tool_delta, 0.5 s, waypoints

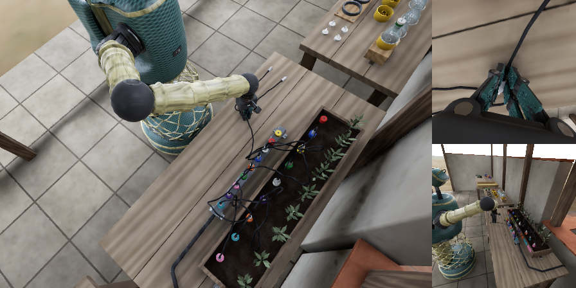R 80 1081 635, 0 100 0, -93 0 -37, 11. Camera 1100, -5 91 41, 100 5 0

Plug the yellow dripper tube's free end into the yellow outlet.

R502498464499501502489
